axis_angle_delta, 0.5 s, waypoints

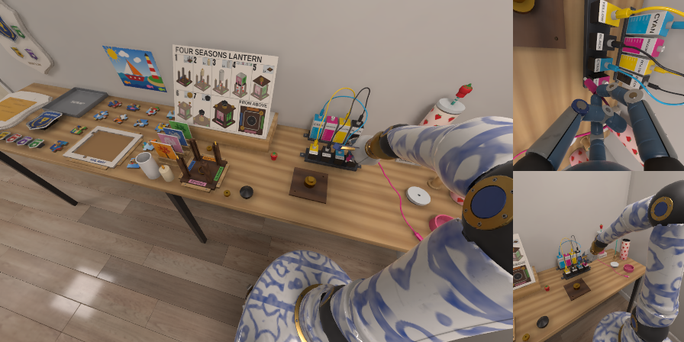R 539 -33 135, 59 5 -80, 75 -41 52, 14, tips 0 29 102, 8 0 143, -8 1 143. Base. Camera 12 171 629, 59 16 -79, 27 -96 0

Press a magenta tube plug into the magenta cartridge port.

position: 7.9 -3.1 -0.6; rotation: -0.83 -0.42 0.37 17.1; gripper: 0.0; index: -1.3 -0.1 -0.7; middle: 1.4 -0.1 -0.7
base: 0.0 0.0 0.0
